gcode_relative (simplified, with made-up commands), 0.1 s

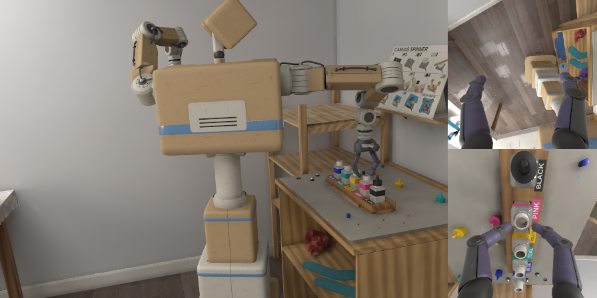R 205 -530 131, -1 -1 -100, -35 94 0, 34, tips 0 -26 146, 0 24 147. L 454 279 451, 0 0 -100, 0 -100 0, 126, tips 0 75 146, 0 -74 147. Base. Camera -1441 -236 679, 96 16 -24, 15 -99 -8

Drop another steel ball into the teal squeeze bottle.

T1 G91 G1 X17.6 Y10.9 Z6.1 A0.0 B0.0 C0.0 S34.7
T1 M100 (thumb) 0.0 2.4 0.0
T1 M100 (index) 0.0 -2.9 0.0
